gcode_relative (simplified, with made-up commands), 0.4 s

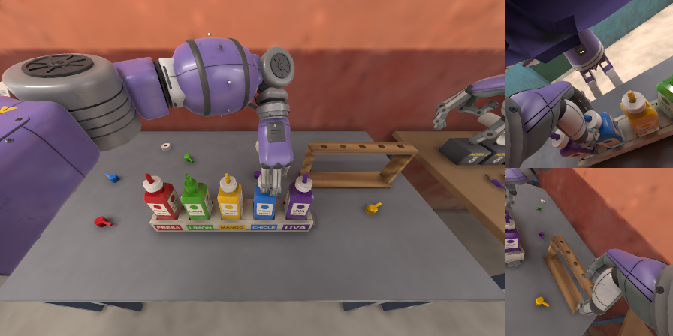R 489 -442 288, 0 0 -100, 87 49 0, 46, tips 15 16 124, 24 77 125, 6 77 125, -10 40 66. L 435 -34 189, 0 0 -100, 99 11 0, 37, tips 15 -21 125, 24 -73 125, 6 -74 125, -10 -43 56. Base. Head 0 45. Camera 177 0 486, 71 0 -71, 0 -100 0

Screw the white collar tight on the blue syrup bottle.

T2 G91 G1 X-0.2 Y0.5 Z-0.1 A0.1 B0.1 C45.2 S42.1
T2 M100 (thumb) -0.2 2.4 -0.2
T2 M100 (ring) 0.0 1.0 4.4
